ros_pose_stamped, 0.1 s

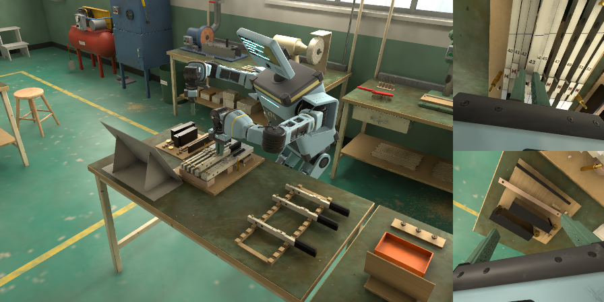R 490 -288 223, 0 0 -100, 35 94 0, 110. L 494 78 128, 0 0 -100, 41 -91 0, 12. Base. Camera 1156 1461 1032, -39 -77 -50, -90 44 1
right_pose: {position: {x: 0.4897, y: -0.2883, z: 0.2226}, orientation: {x: 0.178, y: 0.984, z: 0.002, w: 0.001}}
right_gripper: {position: 0.1100}
left_pose: {position: {x: 0.4935, y: 0.0780, z: 0.1281}, orientation: {x: -0.978, y: -0.210, z: 0.001, w: 0.000}}
left_gripper: {position: 0.0116}
base: {forward: 0.0000, left: 0.0000, turn_left: 0.000}

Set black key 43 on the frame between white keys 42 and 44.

right_pose: {position: {x: 0.4896, y: -0.2884, z: 0.2226}, orientation: {x: 0.178, y: 0.984, z: 0.003, w: 0.002}}
left_pose: {position: {x: 0.4935, y: 0.0780, z: 0.1191}, orientation: {x: -0.978, y: -0.210, z: 0.000, w: 0.000}}
left_gripper: {position: 0.0000}
